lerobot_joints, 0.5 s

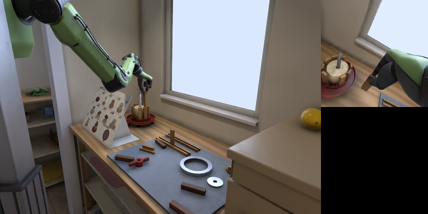R joints 24 28 82 -77 52, 590 -436 257, 11 3 -99, 57 -82 4, 0, tips 16 37 124, 16 57 125, 7 45 63, -10 43 56. Torso joints 908. Camera -664 -492 529, 96 -3 -28, -3 -100 0
{"j1.pos": 23.9, "j2.pos": 28.2, "j3.pos": 81.7, "j4.pos": -76.8, "j5.pos": 52.1, "grip.pos": 0, "thumb_x.pos": 16.4, "thumb_y.pos": 36.6, "thumb_z.pos": 124.1, "index_x.pos": 16.0, "index_y.pos": 56.6, "index_z.pos": 125.2, "middle_x.pos": 6.8, "middle_y.pos": 44.8, "middle_z.pos": 62.7, "ring_x.pos": -10.0, "ring_y.pos": 43.0, "ring_z.pos": 55.8, "t1.pos": 908.0}

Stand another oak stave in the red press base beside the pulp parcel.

{"j1.pos": 35.2, "j2.pos": 18.3, "j3.pos": 58.4, "j4.pos": -57.7, "j5.pos": 38.1, "grip.pos": 0, "thumb_x.pos": 17.8, "thumb_y.pos": 47.7, "thumb_z.pos": 120.5, "index_x.pos": 18.1, "index_y.pos": 46.2, "index_z.pos": 121.2, "middle_x.pos": 6.8, "middle_y.pos": 44.9, "middle_z.pos": 62.7, "ring_x.pos": -10.0, "ring_y.pos": 42.2, "ring_z.pos": 56.3, "t1.pos": 908.0}
